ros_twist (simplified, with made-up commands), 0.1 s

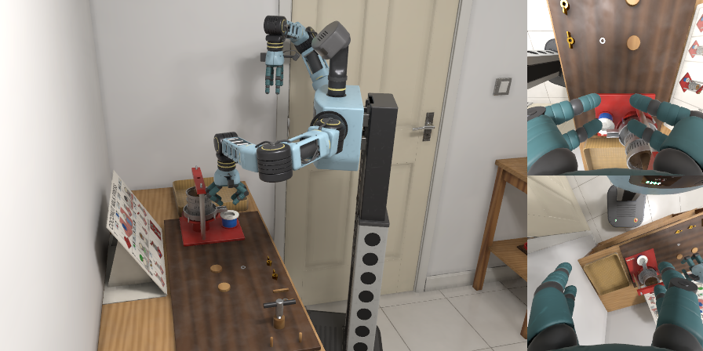R 281 -131 526, 0 0 -100, 0 100 0, 112, tips 19 -66 131, 19 66 131, -19 66 131, -19 -66 131. L 395 232 204, 1 0 -100, 94 35 1, 31, tips 19 24 110, 19 -24 110, -19 -24 110, -19 23 110. Base. Camera 87 1698 967, 11 -91 -40, -99 -13 1

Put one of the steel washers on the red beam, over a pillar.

right_twist: {linear: {x: 0.000, y: 0.000, z: 0.000}, angular: {x: 0.00, y: 0.00, z: 0.00}}
right_gripper: {position: 0.112}
right_thumb: {thumb_x: 0.000, thumb_y: 0.000, thumb_z: 0.000}
right_index: {index_x: 0.000, index_y: 0.000, index_z: 0.000}
right_middle: {middle_x: 0.000, middle_y: 0.000, middle_z: 0.000}
right_ring: {ring_x: 0.000, ring_y: 0.000, ring_z: 0.000}
left_twist: {linear: {x: -0.079, y: 0.084, z: -0.248}, angular: {x: -0.02, y: 0.05, z: -0.01}}
left_gripper: {position: 0.027}
left_thumb: {thumb_x: 0.000, thumb_y: 0.000, thumb_z: 0.000}
left_index: {index_x: 0.000, index_y: 0.030, index_z: 0.001}
left_middle: {middle_x: 0.000, middle_y: 0.022, middle_z: 0.001}
left_ring: {ring_x: 0.000, ring_y: -0.023, ring_z: 0.001}
cmd_vel: {linear: {x: 0.000, y: 0.000}, angular: {z: 0.00}}
